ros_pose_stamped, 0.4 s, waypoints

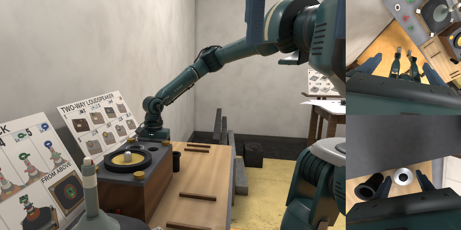R 373 -494 42, 0 2 -100, 80 -61 -1, 66. L 401 114 444, 0 0 -100, 0 -100 0, 110. Base. Camera 630 328 417, -36 -90 -23, -93 38 -1
right_pose: {position: {x: 0.3730, y: -0.4942, z: 0.0425}, orientation: {x: -0.896, y: -0.444, z: -0.004, w: 0.007}}
right_gripper: {position: 0.0656}
left_pose: {position: {x: 0.4013, y: 0.1135, z: 0.4444}, orientation: {x: 1.000, y: 0.001, z: 0.000, w: 0.000}}
left_gripper: {position: 0.1100}
base: {forward: 0.0000, left: 0.0000, turn_left: 0.000}

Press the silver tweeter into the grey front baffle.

right_pose: {position: {x: 0.3730, y: -0.4944, z: 0.0427}, orientation: {x: -0.896, y: -0.444, z: -0.004, w: 0.007}}
right_gripper: {position: 0.0232}
